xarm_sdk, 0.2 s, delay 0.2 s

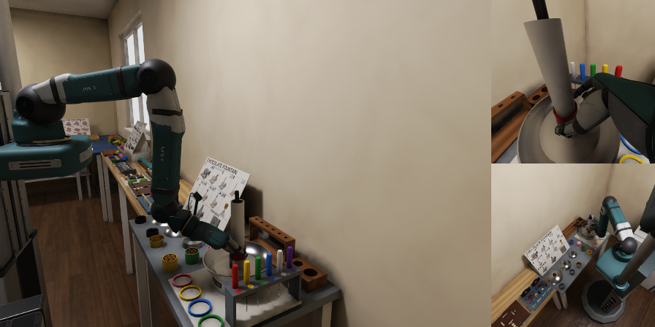R 553 -198 127, 70 25 -67, 34 -94 1, 46, tips 15 5 125, 15 87 126, 6 44 69. Base. Camera 325 -962 564, 31 92 -22, 95 -32 0
arm.set_servo_cartesian([553.5, -197.9, 127.2, 179.3, -47.7, 20.4])
arm.set_gripper_position(403)
arm.move_thumb(15.0, 5.3, 124.7)
arm.move_index(15.1, 87.5, 125.6)
arm.move_middle(6.2, 44.1, 68.7)
base.move(0.0, 0.0, 0.0)

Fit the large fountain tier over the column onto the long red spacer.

arm.set_servo_cartesian([496.9, -212.0, 174.0, 179.3, -47.6, 16.2])
arm.set_gripper_position(394)
arm.move_thumb(14.9, 6.1, 124.8)
arm.move_index(15.1, 87.3, 125.7)
arm.move_middle(6.2, 43.5, 74.3)
